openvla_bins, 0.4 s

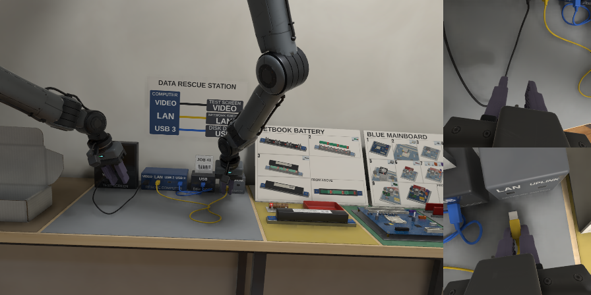R 19 154 1154, -6 80 60, 100 5 4, 13. L -322 99 996, 23 82 52, 97 -14 -20, 30. Base. Camera 411, 5 -98 -19

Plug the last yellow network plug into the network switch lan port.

129 127 136 128 128 128 0 128 128 128 128 128 128 81 128 128 128
